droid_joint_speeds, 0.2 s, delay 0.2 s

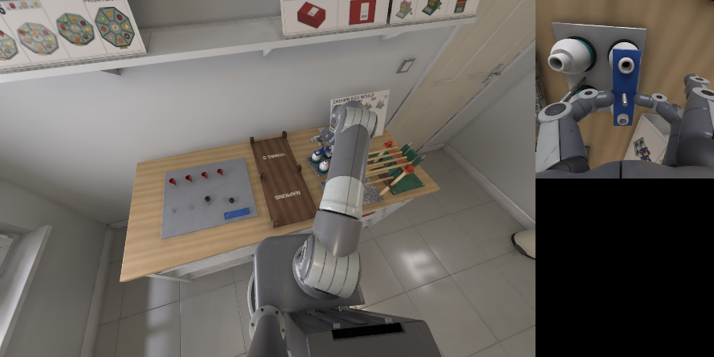R joints 22 69 0 57 -13 61 -61, 734 -264 80, 5 3 -100, 94 34 5, 28, tips 0 -27 157, 30 102 174, 0 24 160, -30 94 176. Torso joints 907. Base. Head -5 57. Camera 9 151 923, 54 -4 -84, -8 -100 0

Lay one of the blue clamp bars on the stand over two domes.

[0.00, -0.01, 0.00, 0.00, 0.00, 0.01, 0.00, 0.80, 0.000, -0.026, 0.008, 0.000, 0.000, 0.000, 0.000, 0.032, 0.010, 0.000, 0.000, 0.000, 0.000, 0.000, 0.000, 0.00, 0.00, 0.00]
